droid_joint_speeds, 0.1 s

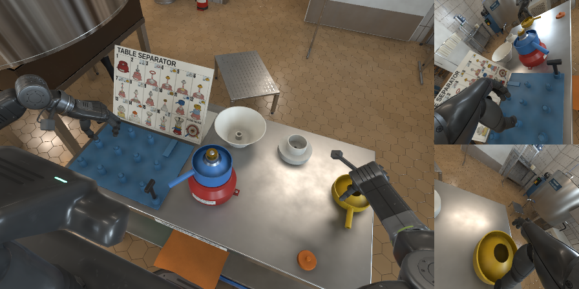R joints 98 53 -121 72 61 -43 70, 617 -464 57, 3 -2 -100, 87 -50 4, 96, tips 15 -36 106, 22 130 107, 4 130 108, -12 131 104, -31 125 84. L joints 26 82 -12 118 97 -66 -16, 398 331 194, 1 0 -100, -71 70 0, 42, tips 15 -18 125, 23 -75 126, 6 -75 125, -10 -40 66, -22 -39 59. Torso joints 257. Base. Camera 62 -188 810, 56 23 -79, 39 -92 1

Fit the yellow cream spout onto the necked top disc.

[-0.09, -0.04, 0.01, -0.07, -0.03, 0.06, 0.04, 0.00, 0.000, 0.000, 0.000, 0.000, 0.000, 0.000, 0.000, 0.000, 0.000, 0.000, 0.000, 0.000, 0.000, 0.000, 0.000, 0.00, 0.00, 0.00, 0.00, 0.00, 0.00, 0.00, 0.56, 0.000, 0.000, 0.000, 0.000, 0.000, 0.000, 0.000, 0.000, 0.000, 0.000, 0.000, 0.000, 0.000, 0.000, 0.000, 0.000, 0.000, 0.000, 0.00]
